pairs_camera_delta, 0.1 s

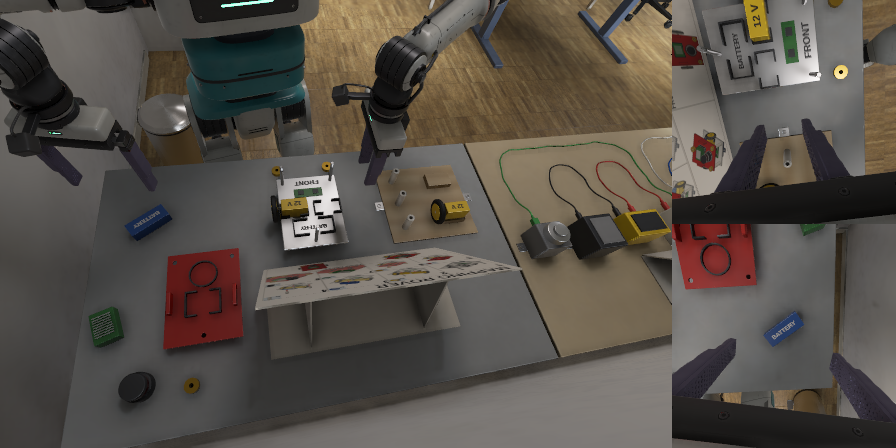R -420 -83 624, -9 46 88, -100 -7 -7, 128. L 69 -120 727, -11 47 88, -18 -88 45, 48. Base. Camera 736, 10 -46 -88

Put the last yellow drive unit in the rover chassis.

R: position x=+0 y=+0 z=+0 rotation rx=+0.0 ry=-0.1 rz=+0.0 | L: position x=+54 y=+1 z=+12 rotation rx=+0.3 ry=+0.2 rz=-0.2 | base forward=+0 left=+0 turn_left=+0.0
